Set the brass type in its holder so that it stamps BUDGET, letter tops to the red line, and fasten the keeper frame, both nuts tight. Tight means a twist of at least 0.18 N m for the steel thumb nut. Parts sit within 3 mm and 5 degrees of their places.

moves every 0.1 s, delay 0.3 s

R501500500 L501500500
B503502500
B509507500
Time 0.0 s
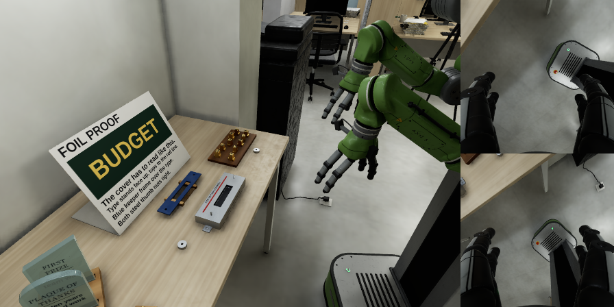C535 R593613465483599502576512564126t518426647i518574647m482574647r482426647e672586456 L575626395495600508593502537126t518574647i518426647m482426647r482574647e644593361

B518515500
R497500497 B528522500
B536529500
B543534500
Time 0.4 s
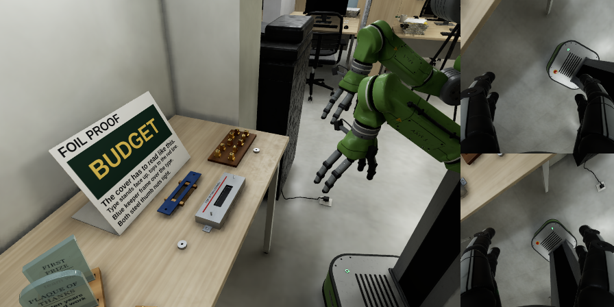C535 R591613464483599501576512564126t518426647i518574647m482574647r482426647e670586455 L574626394494600508593503537126t518574647i518426647m482426647r482574647e642593360

B548538499
B552541499
B552542499
B551541500
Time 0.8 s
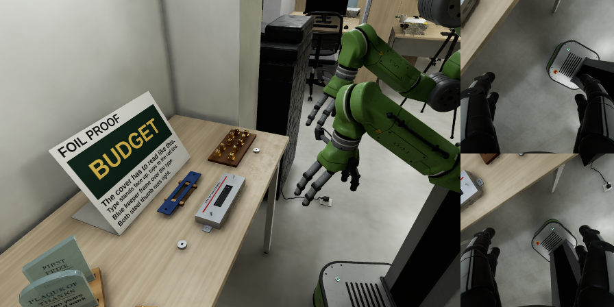C535 R574613451483599502576512564126t518426647i518574647m482574647r482426647e655586445 L556626381495600508593502537126t518574647i518426647m482426647r482574647e627593350

L501499500 B550539500
B546536500
B540532500
B533527500
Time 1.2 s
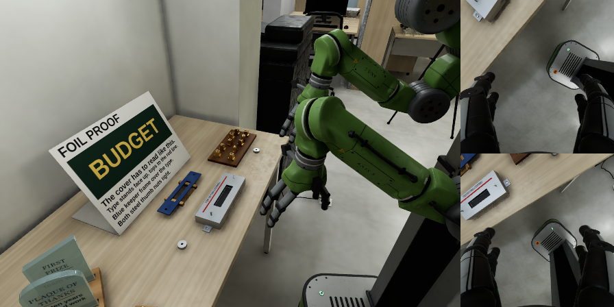C535 R553613437483599502576512564126t518426647i518574647m482574647r482426647e632586428 L536626367495600508593502537126t518574647i518426647m482426647r482574647e604593333

B525520500
B516513500
hold
hold
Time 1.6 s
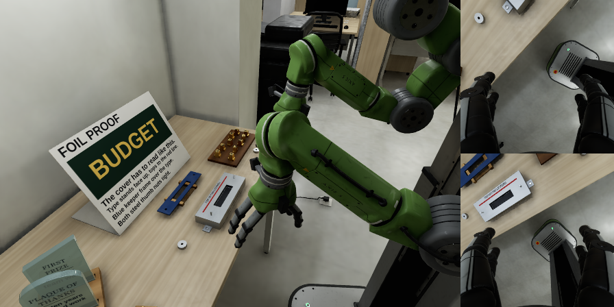C535 R533613422484599502576511564126t518426647i518574647m482574647r482426647e614586416 L515626353495600508593502537126t518574647i518426647m482426647r482574647e586593321

hold
hold
hold
hold
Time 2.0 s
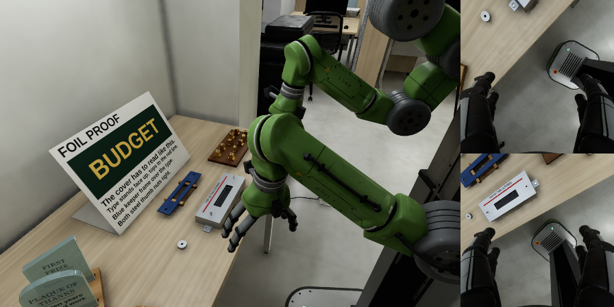C535 R531613421483599502576512564126t518426647i518574647m482574647r482426647e610586412 L513626351495600508593502537126t518574647i518426647m482426647r482574647e582593317

hold
hold
hold
hold
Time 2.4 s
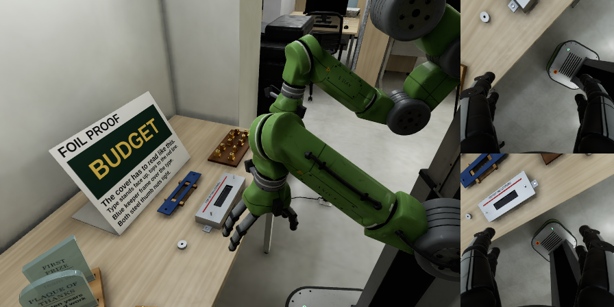C535 R531613421483599502576512564126t518426647i518574647m482574647r482426647e610586413 L513626351495600508593502537126t518574647i518426647m482426647r482574647e582593318

hold
Re496508500 Le500499500
hold
R497500500t500502500i500498500m500498500r500502500
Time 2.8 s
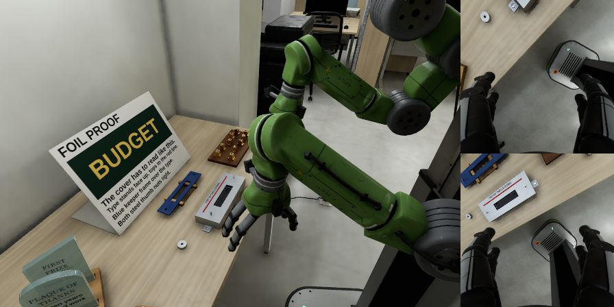C535 R531613421483599502576512564126t518426647i518574647m482574647r482426647e610586413 L513626351495600508593502537126t518574647i518426647m482426647r482574647e582593318

R477500501t500508500i500492500m500492500r500508500
R453500504t500512500i500488500m500488500r500512500
R450499515498505498500t500511500i500489500m500489500r500511500e442503506 Le500499500
R461499528495511496500t500508500i500489500m500489500r500511500e450497507
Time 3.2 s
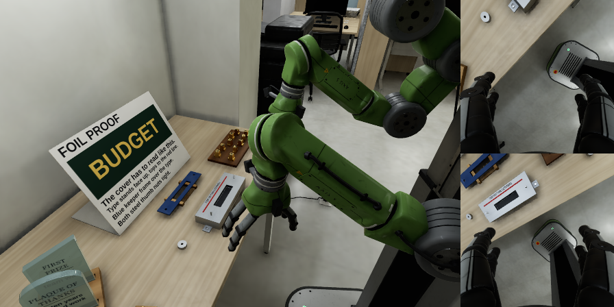C535 R530613421483599502576512564126t518428647i518572647m482572647r482428647e609588413 L513626351495600508593502537126t518574647i518426647m482426647r482574647e582593318

R480502541492518494500t500506500i500489500m500489500r500511500
R498505549490523493500t500505500i500489500m500489500r500511500 L501499499500501500500
R505511553489526493500t500505500i500489500m500489500r500511500 L498495494498509499500
R504515554488526493500t500507500i500489500m500489500r500511500 L492490488494519498500
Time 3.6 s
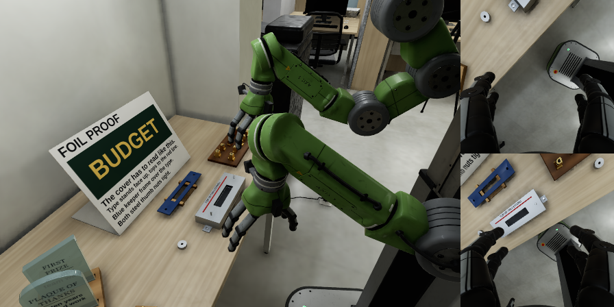C535 R513614427487599499581511557102t518440647i518559647m482559647r482441647e587588415 L513626351495600508593502537126t518574647i518426647m482426647r482574647e582592318

R498521555487525494500t500508500i500489500m500489500r500511500e476488527 L485487481490531499500e490488504
R492526557487526496500t500509500i500489500m500489500r500511500 L480485475488539499500
R491532559487526498500t500509500i500488500m500488500r500512500 L477484472487543500500
R492538559486526499500t500509500i500488500m500488500r500512500 L478484471486545502500e495478501
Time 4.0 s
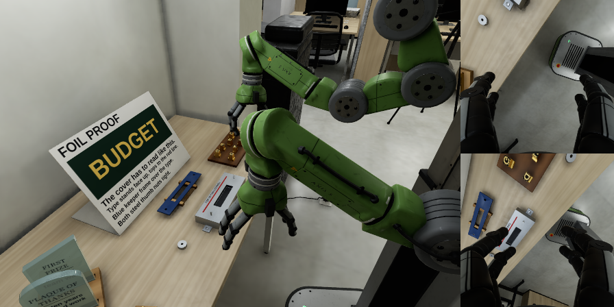C535 R512618448496599485597507524082t518448647i518545647m482545647r482455647e578582422 L511624349497600505597502524126t518574647i518426647m482426647r482574647e580589318

R494543559486526500500t500509500i500487500m500487500r500513500e483508547 L480485471487545506500e502489498
R496545558487526502500t500512499i500489499m500489499r500511499 L482486471488544508500
R497536545491521503500t500512499i500494499m500494499r500506499 L481488470489544510500
R498524529495514503500t500512500i500496500m500496500r500504500 L478491470490544511500
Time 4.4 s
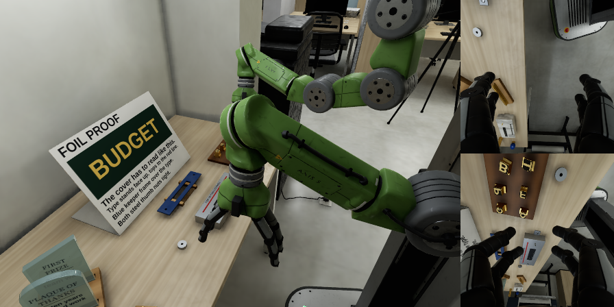C535 R508634475492593463598502482053t518460647i518530647m482530647r482470647e567584439 L501617336493599487590501456126t518574647i518426647m482426647r482574647e575580320

R499512513499508502500t500502500i500496499m500496499r500504499 L471494468492544512500
Rt500509497i500482494m500482494r500518494 L467496468495543513500
Rt500504500i500499500m500499500r500501500 L481497474497534511500
Rt500507498i500494498m500494498r500506498 L501498483499522508500
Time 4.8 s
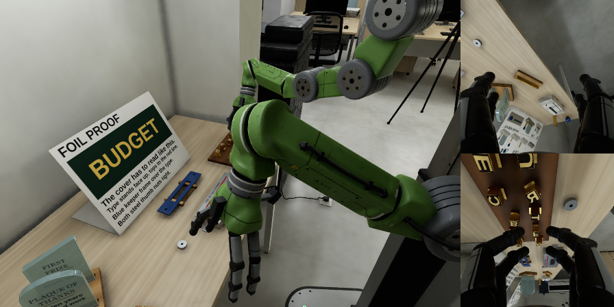C535 R506647492479586454590499457030t518475647i518521647m482521647r482479647e562584457 L491613324469594486544501410126t518574647i518426647m482426647r482574647e579582317

Rt500500502i500509503m500509503r500491503 L509498492499511505500
R502500500r500494502
hold
hold
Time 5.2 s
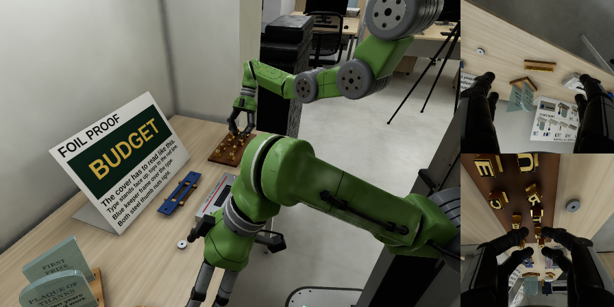C535 R506648492478587456590500456018t518480645i518514645m482514645r482486645e563584457 L484612315455589499504500400126t518574647i518426647m482426647r482574647e584585316

hold
hold
R501498498 L501500497
R502498498 L502500497
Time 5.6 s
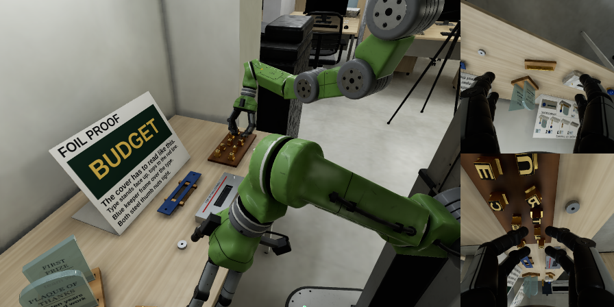C535 R506648493478587456590500456025t518479647i518520647m482520647r482480647e563585457 L485611315453588499501500400126t518574647i518426647m482426647r482574647e586586316

hold
R501499499
hold
hold
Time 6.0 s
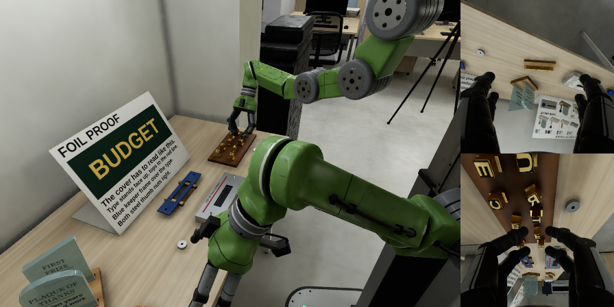C535 R506648492478587456590500456025t518479647i518520647m482520647r482480647e563585456 L485612314453588499501500400126t518574647i518426647m482426647r482574647e586586316

R500506498
R499514498
R499517498
R500515499 L501499499
R501509499
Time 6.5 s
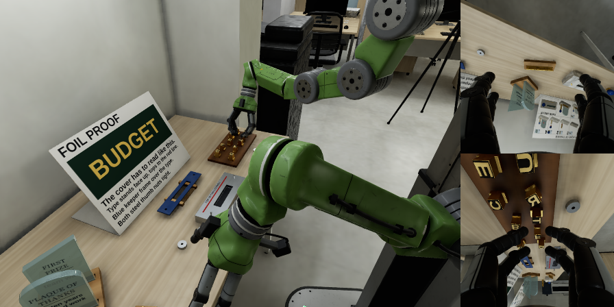C535 R506649492478587456590500456025t518479647i518520647m482520647r482480647e563585456 L485612314453588499501500400126t518574647i518426647m482426647r482574647e586586316

hold
R501499499
hold
hold
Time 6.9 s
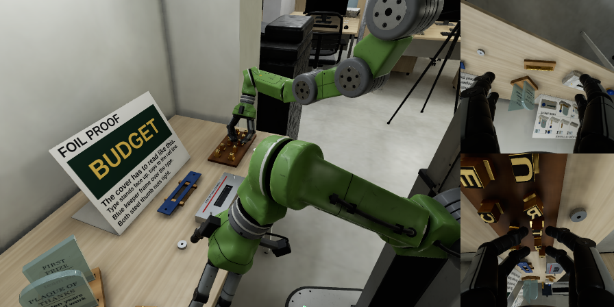C535 R506655492478587455590500456025t518479647i518520647m482520647r482480647e562586457 L485611314453588499501500400126t518574647i518426647m482426647r482574647e586586316

hold
R501499500
hold
hold
hold
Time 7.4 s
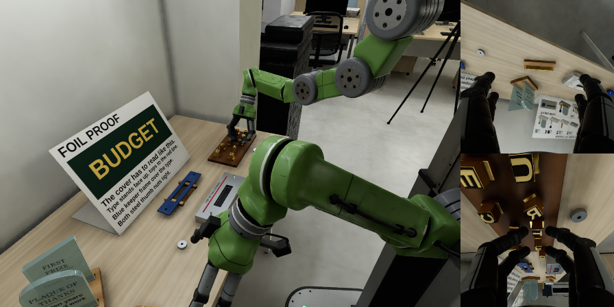C535 R506655492478587456590500456025t518479647i518520647m482520647r482480647e562586457 L485611314453588499501500400126t518574647i518426647m482426647r482574647e586586316

Rt500506500i500495500m500495500r500505500
hold
Rt500506500i500495500m500495500r500505500
Rt500506500i500495500m500495500r500505500
Rt500506500i500495500m500495500r500505500
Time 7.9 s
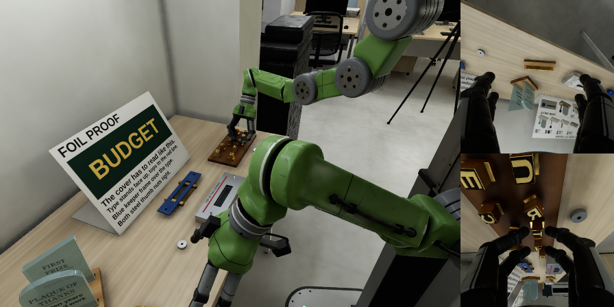C535 R506655492478587456590500456020t518482647i518518647m482518647r482482647e562586457 L485611314453588499501500400126t518574647i518426647m482426647r482574647e586586316

Rt500501499i500500499m500495500r500505500
Ri500500499m500495500r500505500
Rm500495500r500505500
Rm500495500r500505500
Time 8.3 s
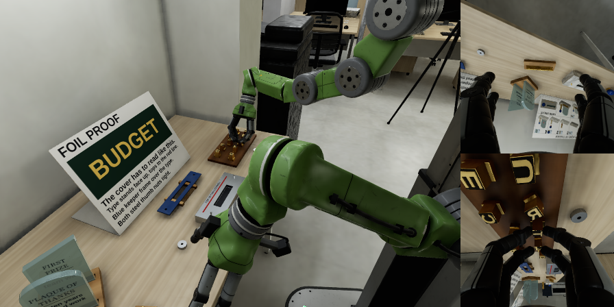C535 R506655492478587456590500456012t518487648i518516648m482513647r482488647e562586457 L485611314453588499501500400126t518574647i518426647m482426647r482574647e586586316

Rm500499499r500501499
Rt500512495i500483493m500485492r500515492
Rt500522489i500469484m500472482r500528482
Rt500528484i500461476m500464474r500536474
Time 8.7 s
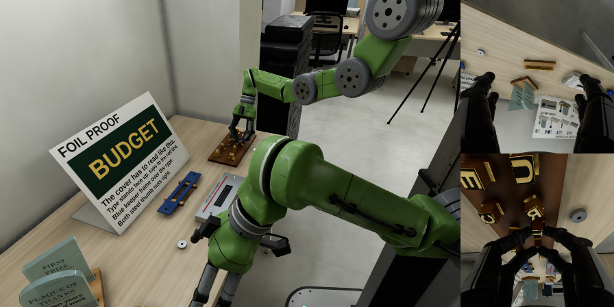C535 R506656492478587456590500456014t518486647i518517647m482508647r482493647e562586457 L485611314453588499501500400126t518574647i518426647m482426647r482574647e586586316

hold
R501495500
R501490500
R501483499
R501477498
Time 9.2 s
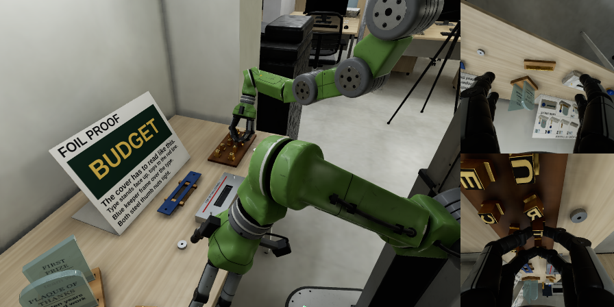C535 R506655492478587456590500456009t518489646i518514646m482505645r482496645e562586457 L485611314453588499501500400126t518574647i518426647m482426647r482574647e586586316

R498476493499504495500
R492478485499512486500
R486484473499521477500
R480490463502529469500
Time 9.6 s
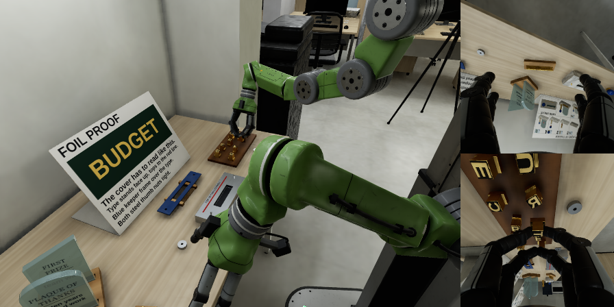C535 R506649492478587456590500456009t518489646i518514646m482505645r482496645e563585456 L485611314453588499501500400126t518574647i518426647m482426647r482574647e586586316

R479494457506535466500
R480496455510538467500
R482498455514540470500
R484499455518541473500
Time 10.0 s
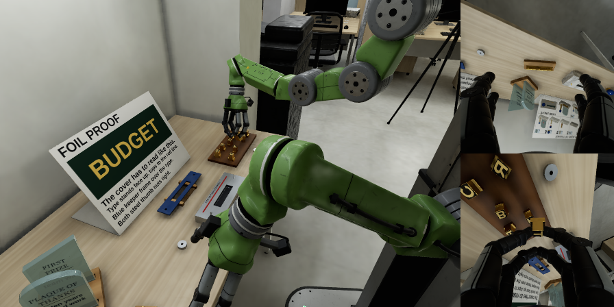C535 R499643480497592462563472428009t518489646i518514646m482505645r482496645e557584451 L485611314453588499501500400126t518574647i518426647m482426647r482574647e586586316

R486499454522542478500
R488499454525542482500e487500470
R490499454527543487500e490496469 Le497504500
R492499453529543492500e493497469
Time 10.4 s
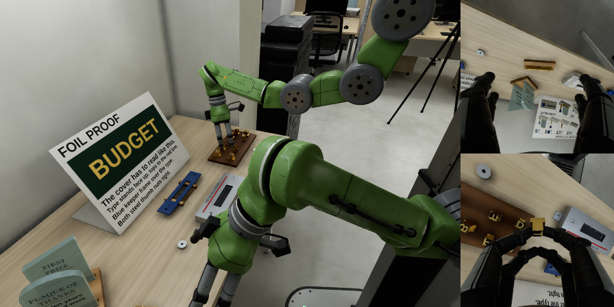C535 R493642464517596476507475404009t518489646i518514646m482505645r482496645e549584440 L485611314453588499501500400126t518574647i518426647m482426647r482574647e586586316

R494500453530543497500e496501468
R495499453531543502500e497502469
R498499453531543507500e501504469
R500499452531543512500e504506469
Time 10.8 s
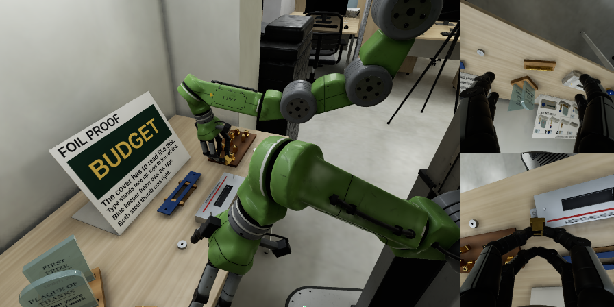C535 R488643445529596500447516417009t518489646i518514646m482505645r482496645e545584426 L485611314453588499501500400126t518574647i518426647m482426647r482574647e586587316

R502500452530543517500e507506470
R504502452528542522500e510507471
R506504459523535522500
R505507472515525518500
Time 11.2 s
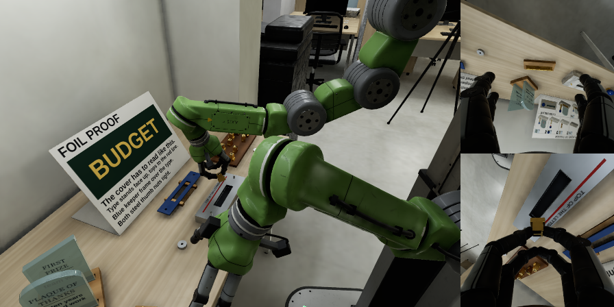C535 R486642423528592529406533487009t518489646i518514646m482505645r482496645e546586413 L485612314453588499501500400126t518574647i518426647m482426647r482574647e585587316

R503506485508514511500
R502504495503506504500
hold
R501499501
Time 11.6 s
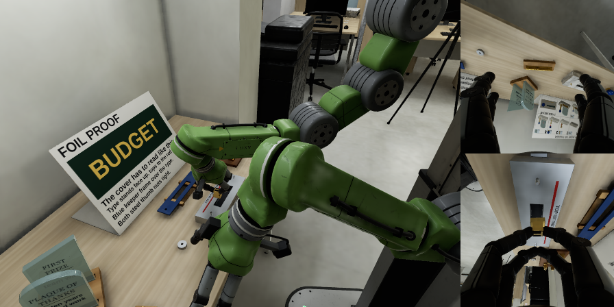C535 R488644409519587545407503535009t518489646i518514646m482505645r482496645e549590403 L485611314453588499501500400126t518574647i518426647m482426647r482574647e585587316

hold
R502500500500500501500
R504503501
R504507501501500501500
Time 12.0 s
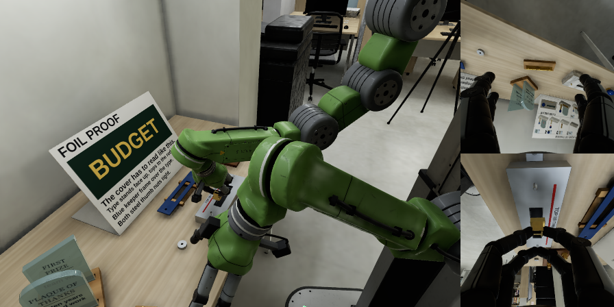C535 R488645408519587546408501538009t518489646i518514646m482505645r482496645e550590402 L485612314453588499501500400126t518574647i518426647m482426647r482574647e585587316

R502511500
R501512500
R500510500
R501507499
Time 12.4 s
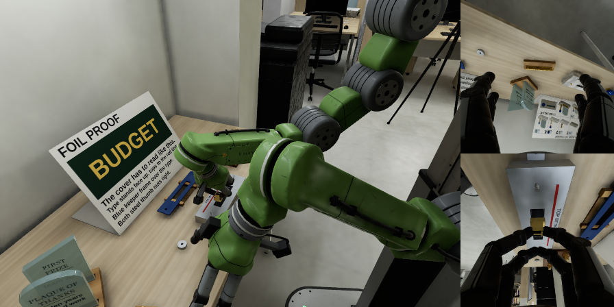C535 R489647408518587546408499538009t518489646i518514646m482505645r482496645e551592402 L485611314453588499501500400126t518574647i518426647m482426647r482574647e585587316

R501505499
R501505499
R500504500
R501503500
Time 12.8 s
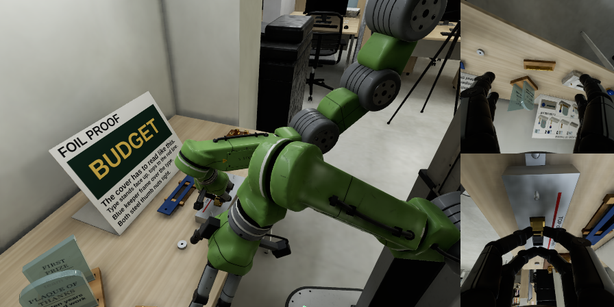C535 R488651408519586547408499538009t518489646i518514646m482505645r482496645e551594402 L485612314453588499501500400126t518574647i518426647m482426647r482574647e585587316

hold
hold
R501499500
hold
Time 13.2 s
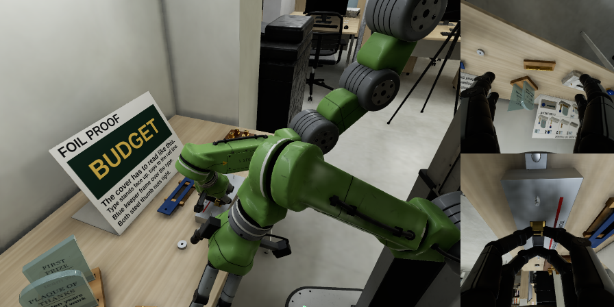C535 R489654407519587546408499538009t518489646i518514646m482505645r482496645e550594402 L485611314453588499501500400126t518574647i518426647m482426647r482574647e585587316

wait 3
R501500501
hold
hold
Rt500520490i500470484m500473483r500527483
Rt500507497i500489496m500490495r500510495
Rt500499500i500501500m500501500r500499500
R501500501t500499500
Rt500499500i500501500m500501500r500499500
Rt500498500i500501500m500501500r500499500
Rt500494500i500505500m500507500r500493500
Rt500492500i500507500m500511500r500488500
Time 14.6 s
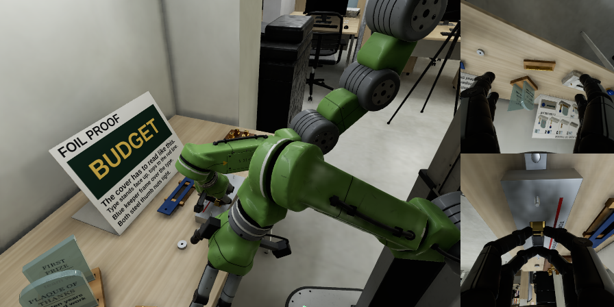C535 R488654407518587546408499538013t518487646i518516646m482507645r482494646e550594402 L485611314453588499501500400126t518574647i518426647m482426647r482574647e585587316

Rt500495500i500505500m500511501r500489501
Rt500499500i500501500
R501497500i500498500r500496501
R501488500
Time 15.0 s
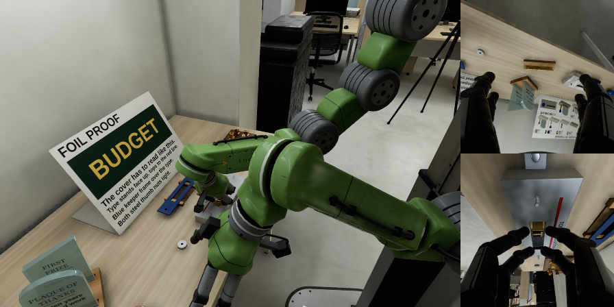C535 R488654408518587546408499538025t518480646i518522646m482515645r482485646e550594402 L485611314453588499501500400126t518574647i518426647m482426647r482574647e585587316

R501479503
R504478516
R506482532500501500500m500501500
R508489550500502499500
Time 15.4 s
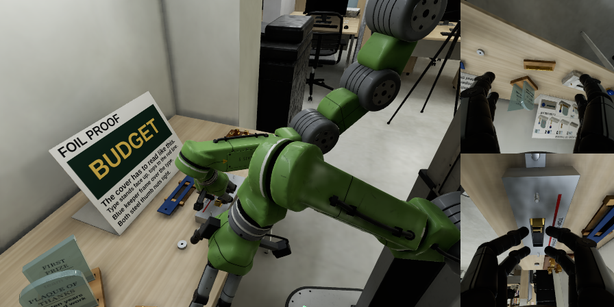C535 R488651408518587546408499538024t518480646i518521646m482520646r482480647e551594402 L485612314453588499501500400126t518574647i518426647m482426647r482574647e585587316

R509494562501503499500
R511497567
R511499568501502500500
R511500568501503500500
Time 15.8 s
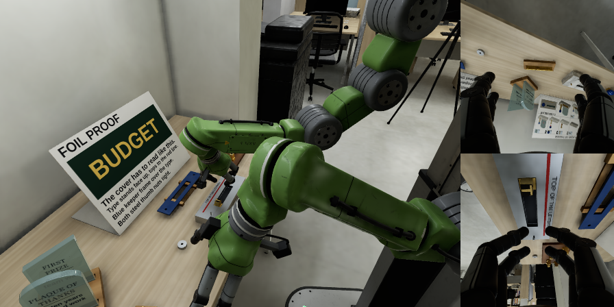C535 R491644423519587546408499540024t518480646i518520646m482520646r482480647e554593407 L485611314453588499501500400126t518574647i518426647m482426647r482574647e585587316

R510499567
R510499567501502499500
R510499568502502500500e498498521
R511500568502502500500e496496522
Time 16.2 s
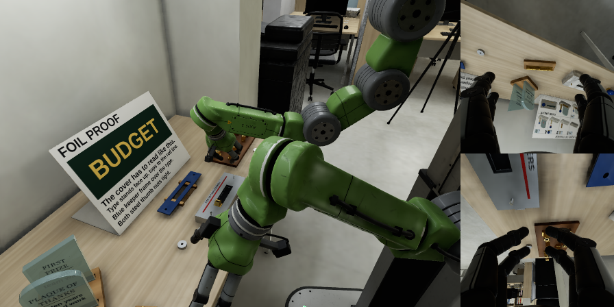C535 R495644452521587545410500543024t518480646i518520646m482520646r482480647e558596416 L485611314453588499501500400126t518574647i518426647m482426647r482574647e585587316

R511500567501502500500
R510499567501502500500
R510499567501502501500
R510502567501502501500
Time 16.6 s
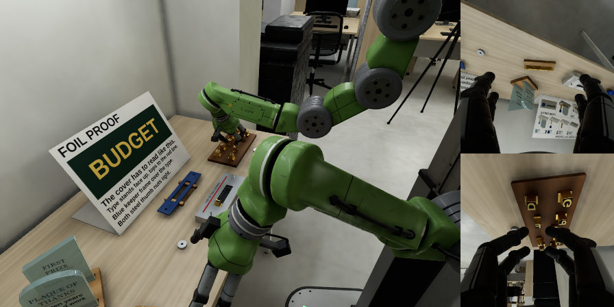C535 R500644481524586545411500546024t518480646i518520646m482520646r482480647e558595425 L485611314453588499501500400126t518574647i518426647m482426647r482574647e585587316

R509506564501502500500
R507511549
R505515531
R503511514501500501500
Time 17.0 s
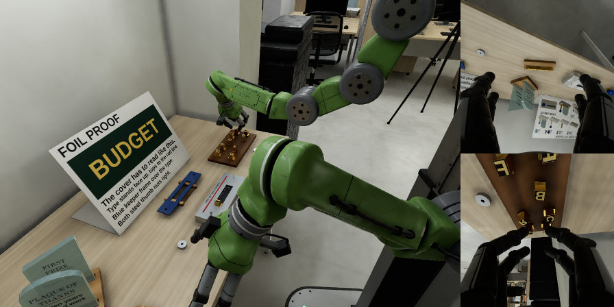C535 R503645506525586544413500549024t518480646i518520646m482521646r482480647e554593438 L485611314453588499501500400126t518574647i518426647m482426647r482574647e585587316

hold
hold
hold
hold
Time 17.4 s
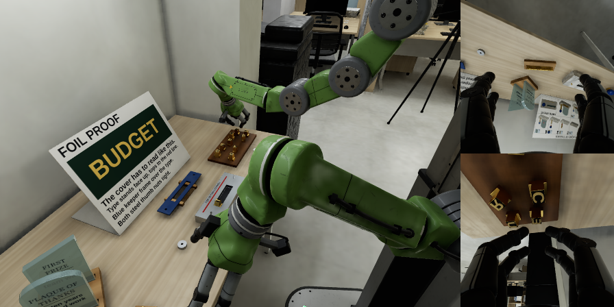C535 R506650521526586544414500551024t518480646i518520646m482521646r482480647e550589446 L485611314453588499501500400126t518574647i518426647m482426647r482574647e585587316

hold
hold
R500499499
hold
hold
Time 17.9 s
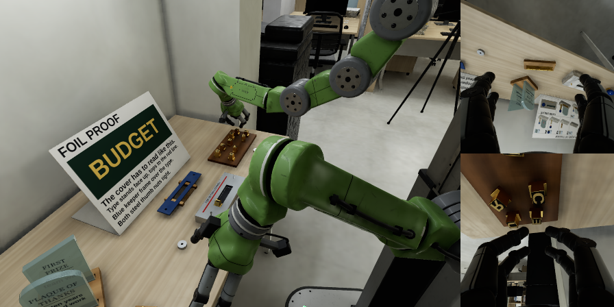C535 R506650521526586545414500550024t518480646i518520646m482521646r482480647e551590446 L485611314453588499501500400126t518574647i518426647m482426647r482574647e585587316

hold
R501502498500499500500
R501507497
R501512497
R501513498
R501509499
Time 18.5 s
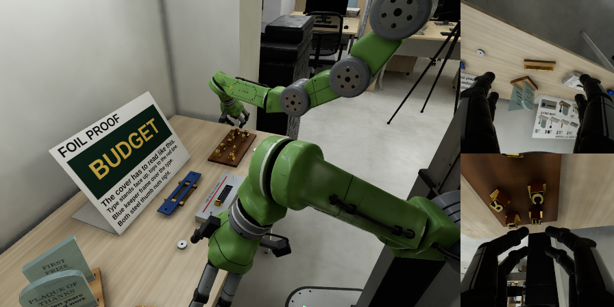C535 R505650521526586545413500550024t518480646i518520646m482521646r482480647e551590446 L485611314453588499501500400126t518574647i518426647m482426647r482574647e585587316

hold
hold
hold
hold
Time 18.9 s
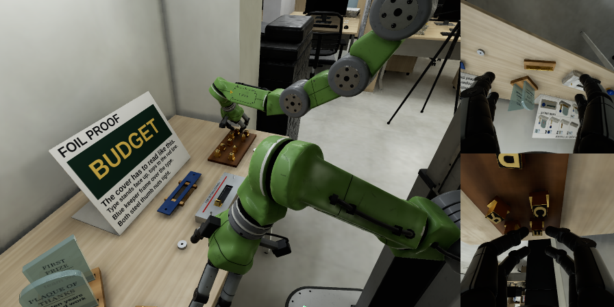C535 R505655520526586545413500550024t518480646i518520646m482521646r482480647e550590446 L485611314453588499501500400126t518574647i518426647m482426647r482574647e585587316

hold
R501498499
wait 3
Rt500504500i500496500m500496500r500505500
hold
Rt500504500i500496500m500496500r500505499
Rt500504500i500496500m500495500r500506499
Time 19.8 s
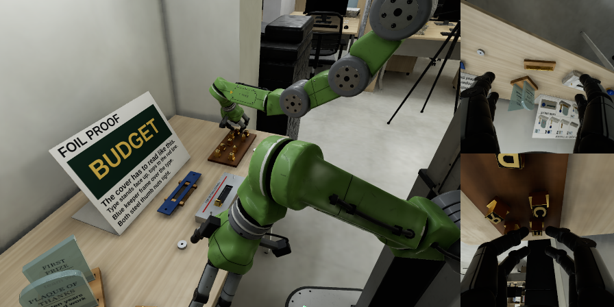C535 R505655520525586545413500550024t518480646i518520646m482521646r482480647e550590446 L485611314453588499501500400126t518574647i518426647m482426647r482574647e585587316

Rt500504500i500496500r500505500
Rt500501500i500496500m500495500
Rt500499500i500501500m500495500r500504500
Ri500501500m500495500r500505500
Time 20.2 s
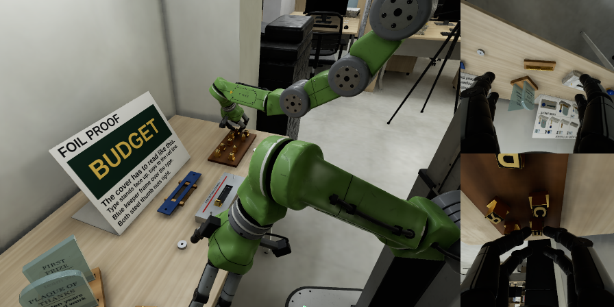C535 R505655520525586545413500550016t518484646i518516646m482517646r482485646e550590446 L485611314453588499501500400126t518574647i518426647m482426647r482574647e585587316

Rm500495500r500505500
Rm500495500r500505500
Rm500495500
Rt500511496i500484494m500486493r500514493
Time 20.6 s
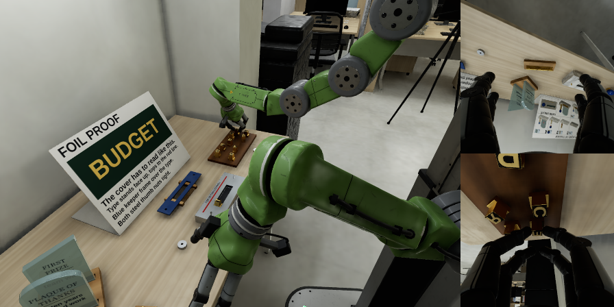C535 R505655520525586545413500550015t518485647i518516647m482510647r482491646e550590446 L485611314453588499501500400126t518574647i518426647m482426647r482574647e585587316

Rt500502500i500497500m500497500r500503500
Rt500503499i500494498m500493497r500507497
Rt500514494i500479490m500478488r500522488
Rt500524486i500465479m500464475r500535475
